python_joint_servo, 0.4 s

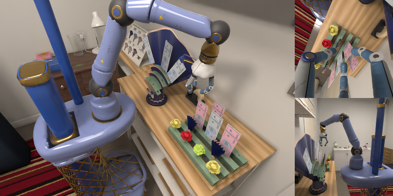R joints 13 17 -33 89 17 82 -49, 433 -243 322, 1 15 -99, 100 1 1, 39, tips 0 -28 146, 24 14 146, -24 14 146. Torso joints 593. Base. Camera -6 -645 754, 34 68 -65, 89 -46 -2
arm.servo_j([0.226, 0.300, -0.581, 1.555, 0.294, 1.430, -0.859])
arm.gripper.move(0.039)
arm.move_thumb(0.000, -0.028, 0.146)
arm.move_index(0.024, 0.014, 0.146)
arm.move_middle(-0.024, 0.014, 0.146)
torso.move(0.593)
base.move(0.000, 0.000, 0.000)

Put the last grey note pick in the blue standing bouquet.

arm.servo_j([0.444, 0.631, -0.539, 1.181, 0.423, 1.540, -0.955])
arm.move_index(0.024, 0.013, 0.146)
